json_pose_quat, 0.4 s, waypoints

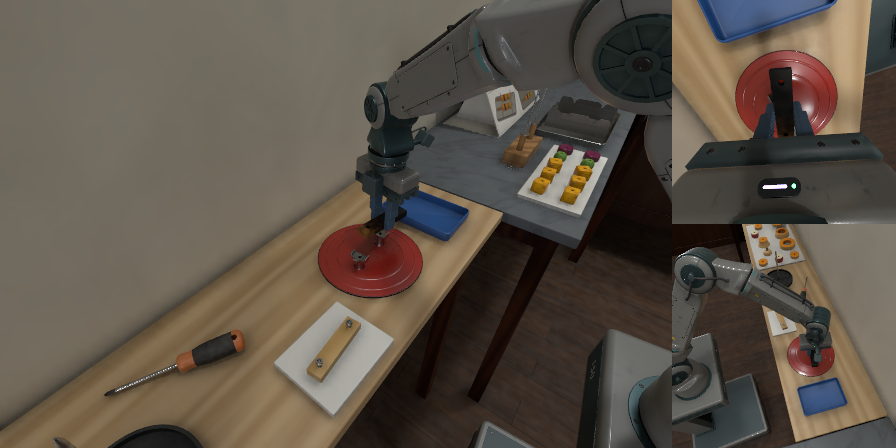R 570 -99 81, 0 1 -100, -96 28 0, 25. Base. Camera 340 392 507, 44 -64 -63, -83 -55 -2
{"arm": {"position": [0.570, -0.099, 0.081], "rotation": [0.004, -0.601, 0.799, 0.001], "gripper": 0.025}, "base": [0.000, 0.000, 0.000]}

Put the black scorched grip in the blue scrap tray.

{"arm": {"position": [0.548, -0.200, 0.085], "rotation": [0.001, -0.208, 0.978, 0.002], "gripper": 0.015}}
